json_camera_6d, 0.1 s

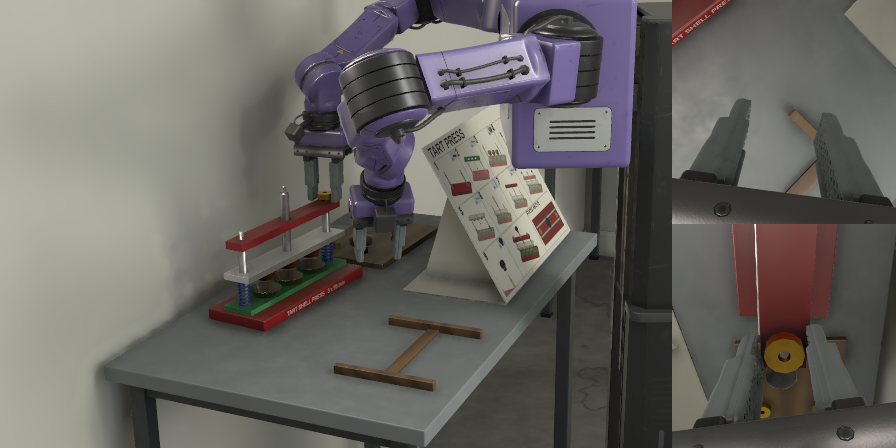R -20 -55 2027, 3 95 30, -93 -9 36, 35. L 68 41 1799, -2 74 68, 99 -7 12, 50. Base. Camera 723, -4 -95 -30
{"right": {"position": [-0.020, -0.055, 2.027], "rotation": [-0.372, 0.293, -0.881, -0.928, -0.087, 0.362], "gripper": 0.035}, "left": {"position": [0.068, 0.041, 1.799], "rotation": [-0.137, -0.672, 0.728, 0.990, -0.075, 0.117], "gripper": 0.050}, "base": [0.000, 0.000, 0.000]}

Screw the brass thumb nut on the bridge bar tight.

{"right": {"position": [-0.020, -0.055, 2.027], "rotation": [0.211, 0.288, -0.934, -0.977, 0.092, -0.192], "gripper": 0.035}, "left": {"position": [0.068, 0.041, 1.799], "rotation": [-0.137, -0.672, 0.728, 0.990, -0.075, 0.117], "gripper": 0.050}, "base": [0.000, 0.000, 0.000]}
